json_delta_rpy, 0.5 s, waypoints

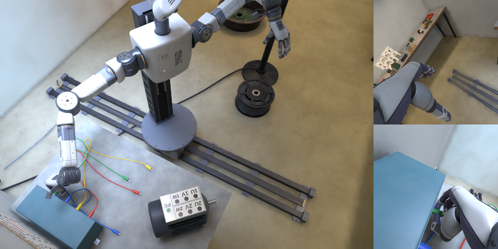R 361 -804 51, 14 -26 -95, -87 -49 1, 0, tips 14 36 105, 18 58 108, 6 45 63, -10 43 56, -22 42 51. L 427 405 387, 0 0 -100, -100 0 0, 96, tips 15 12 123, 21 -106 124, 4 -106 125, -13 -107 122, -28 -104 102. Base. Camera 1029 -493 1289, -44 29 -85, 55 83 -1

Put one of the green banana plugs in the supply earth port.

{"right": {"position": {"x": 2.6, "y": -1.8, "z": -1.8}, "rotation": {"roll": 0.5, "pitch": 0.0, "yaw": 0.4}, "grip": 0.07, "thumb": {"thumb_x": -1.0, "thumb_y": -4.0, "thumb_z": 1.3}, "index": {"index_x": 0.6, "index_y": 3.5, "index_z": 0.0}, "middle": {"middle_x": 0.0, "middle_y": -0.5, "middle_z": 0.3}, "ring": {"ring_x": -0.1, "ring_y": -0.4, "ring_z": 0.1}, "little": {"little_x": 0.4, "little_y": 0.0, "little_z": 0.0}}, "left": {"position": {"x": 2.0, "y": -3.7, "z": 0.5}, "rotation": {"roll": 0.2, "pitch": 0.1, "yaw": 0.0}}, "base": {"forward": -0.1, "left": 0.0, "turn_left": 0.0}}
